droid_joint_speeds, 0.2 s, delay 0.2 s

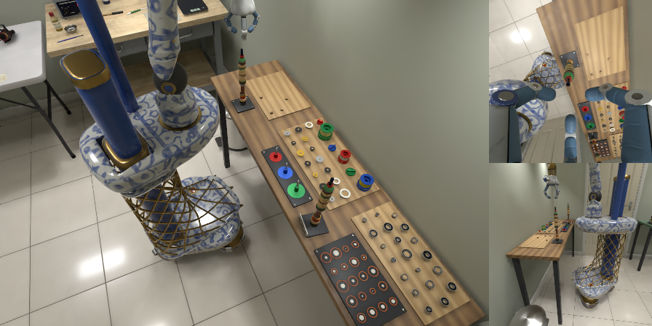R joints 37 3 48 111 -2 67 76, 413 60 1138, 0 0 -100, 43 -90 -1, 48, tips 0 -32 132, 27 16 132, -27 16 133. Torso joints 588. Base. Camera -251 -774 1760, 37 46 -81, 77 -63 -1

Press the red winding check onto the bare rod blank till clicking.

[0.06, 0.39, 0.19, -0.46, -0.32, 0.23, 0.17, 0.66, 0.000, 0.000, 0.000, 0.000, 0.000, 0.000, 0.000, 0.000, 0.000, 0.001, 0.000, 0.000, 0.00]
